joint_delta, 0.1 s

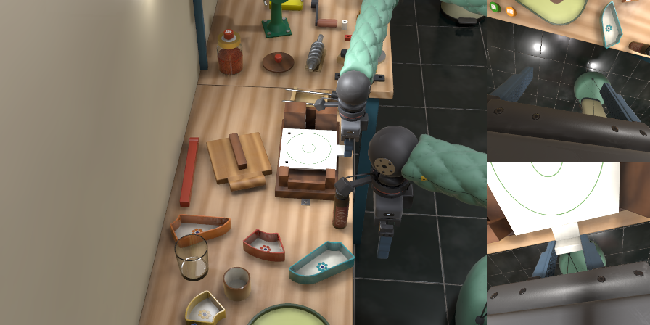R joints 99 30 -101 109 -85 81 -102, 699 -2 68, 0 0 -100, 0 -100 0, 38. L joints -13 123 22 105 122 -87 25, 650 511 356, 0 0 -100, 0 -100 0, 110. Torso joints 534. Base. Camera 781 1381 1420, 10 -69 -72, -99 -11 -4

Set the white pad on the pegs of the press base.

R496502498501494497500492 B500500500
